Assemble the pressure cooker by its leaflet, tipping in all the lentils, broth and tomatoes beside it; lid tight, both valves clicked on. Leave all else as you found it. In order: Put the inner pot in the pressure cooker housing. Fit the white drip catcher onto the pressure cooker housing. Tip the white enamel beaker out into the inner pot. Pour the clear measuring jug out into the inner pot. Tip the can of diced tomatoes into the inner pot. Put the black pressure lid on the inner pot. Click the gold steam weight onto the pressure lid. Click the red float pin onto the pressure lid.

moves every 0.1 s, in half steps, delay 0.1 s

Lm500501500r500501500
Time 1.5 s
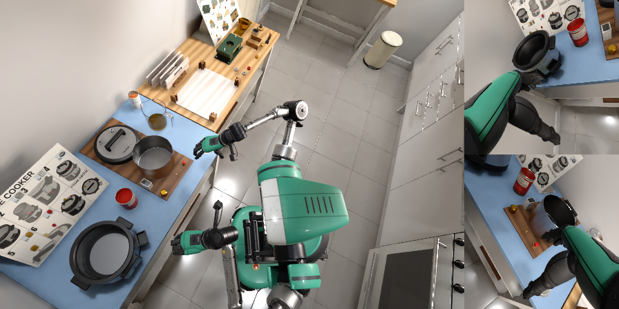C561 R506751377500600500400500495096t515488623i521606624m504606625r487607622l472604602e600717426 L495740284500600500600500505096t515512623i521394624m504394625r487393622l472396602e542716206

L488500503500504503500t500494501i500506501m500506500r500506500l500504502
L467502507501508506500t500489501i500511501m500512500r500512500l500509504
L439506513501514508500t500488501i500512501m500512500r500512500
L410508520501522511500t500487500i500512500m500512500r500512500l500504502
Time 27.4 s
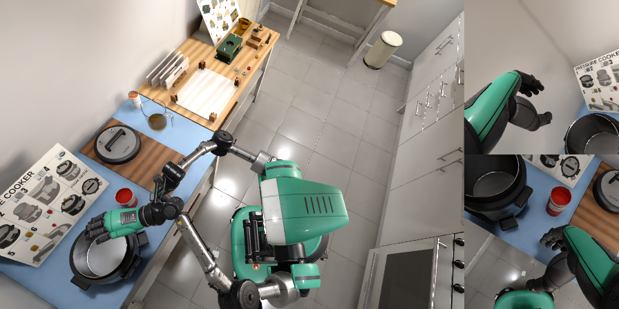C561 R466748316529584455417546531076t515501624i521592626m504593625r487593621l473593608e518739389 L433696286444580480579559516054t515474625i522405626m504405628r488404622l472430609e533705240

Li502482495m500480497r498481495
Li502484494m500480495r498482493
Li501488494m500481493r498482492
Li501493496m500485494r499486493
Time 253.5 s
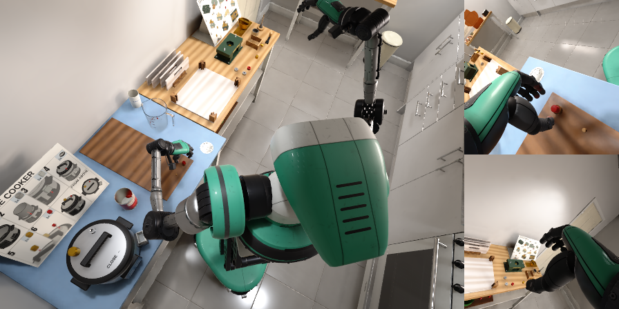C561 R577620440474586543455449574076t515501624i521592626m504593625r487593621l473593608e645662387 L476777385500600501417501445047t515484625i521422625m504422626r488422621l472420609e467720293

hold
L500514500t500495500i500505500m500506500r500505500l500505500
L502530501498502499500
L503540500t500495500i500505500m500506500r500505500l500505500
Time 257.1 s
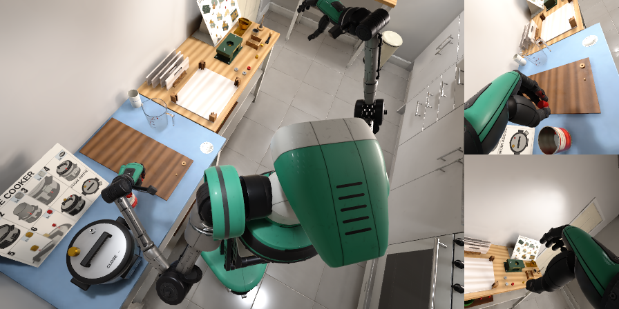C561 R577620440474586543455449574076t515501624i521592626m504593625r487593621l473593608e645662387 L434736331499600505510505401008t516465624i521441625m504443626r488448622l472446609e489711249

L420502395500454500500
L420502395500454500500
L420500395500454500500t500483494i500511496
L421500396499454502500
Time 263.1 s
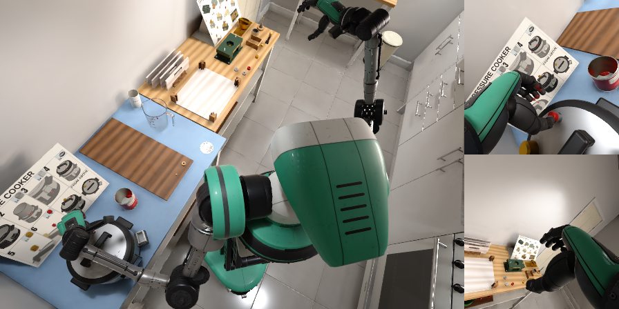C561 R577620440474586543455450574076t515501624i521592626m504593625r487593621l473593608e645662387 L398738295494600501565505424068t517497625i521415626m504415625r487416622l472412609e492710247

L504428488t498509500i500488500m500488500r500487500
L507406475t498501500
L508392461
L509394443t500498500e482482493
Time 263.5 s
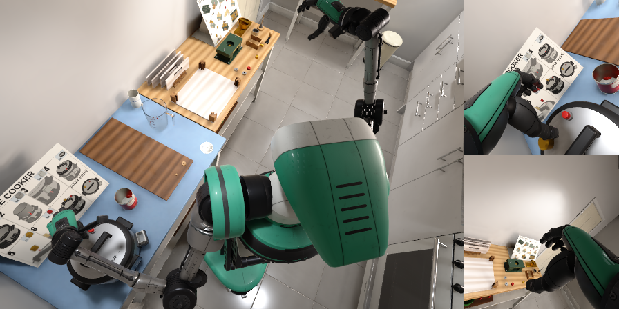C561 R578620440474586543455449574076t515501624i521592626m504593625r487593621l473593608e645662387 L400717288493600501565506424081t515502624i521406626m504406625r487405622l472404607e489705243

L513428426t500499500e496496499
L516470416e513498493
L516494426
L512498446
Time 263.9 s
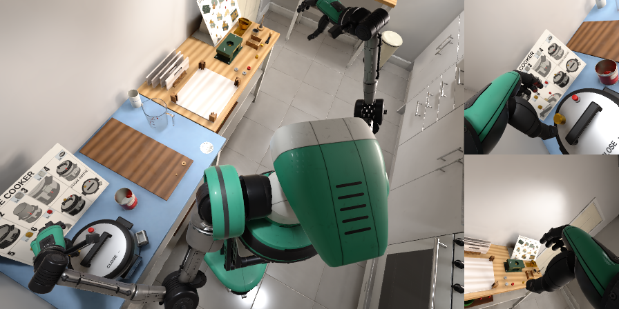C561 R577621440474586543455449574076t515501624i521592626m504593625r487593621l473593608e645662387 L403711274493600502565506424080t515501624i521406626m504406625r487405622l472404607e491704242

L507498472
L501500493
hold
hold
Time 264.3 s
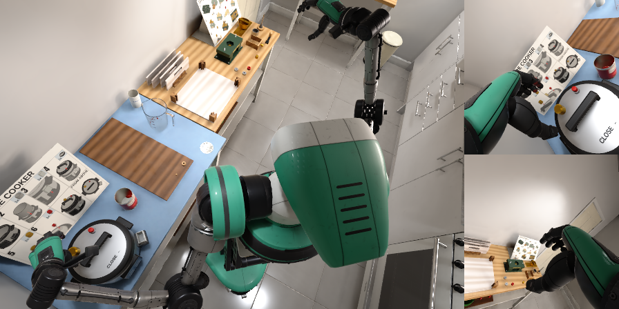C561 R577620440474586543455449574076t515501624i521592626m504593625r487593621l473593608e645662387 L403711270493600501565506424080t515501624i521406626m504406625r487405622l472404607e492704241

hold
hold
hold
hold
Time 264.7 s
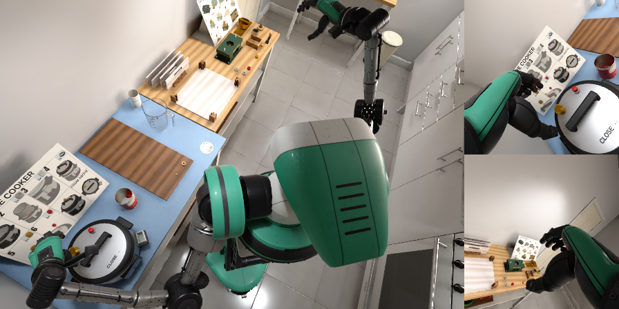C561 R577620440474586543455449574076t515501624i521592626m504593625r487593621l473593608e645662387 L403711270493600501565505424080t515501624i521406626m504406625r487405622l472404607e492704241

hold
hold
hold
hold
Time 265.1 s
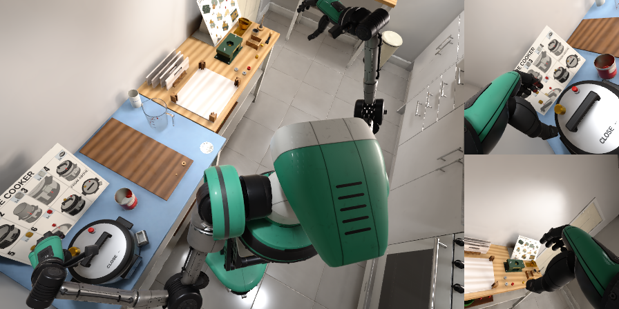C561 R577620440474586543455449574076t515501624i521592626m504593625r487593621l473593608e645662387 L403711271493600501565505424080t515501624i521406626m504406625r487405622l472404607e492704241

hold
hold
hold
hold
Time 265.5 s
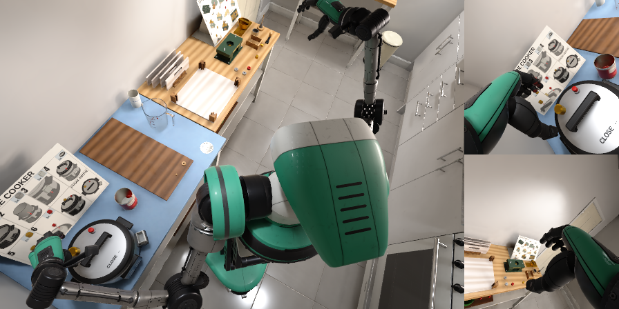C561 R577620440474586543455449574076t515501624i521592626m504593625r487593621l473593608e645662387 L403711271493600501565505424080t515501624i521406626m504406625r487405622l472404607e492704241

done
